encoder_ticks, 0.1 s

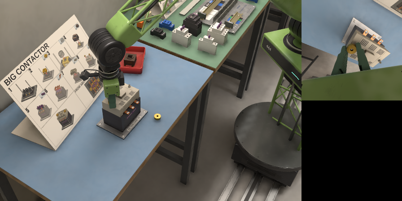R joints -10 46 79 0 55 17, 982 161 126, 0 0 -100, -13 -99 0, 24. Torso joints 629. Base. Camera 1154 1017 1024, -24 -66 -71, -94 34 1
1935,2575,2942,2046,2673,2246,24,629,0,0,2048

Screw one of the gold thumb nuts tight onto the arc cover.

1935,2575,2941,2046,2674,2475,16,629,0,0,2048
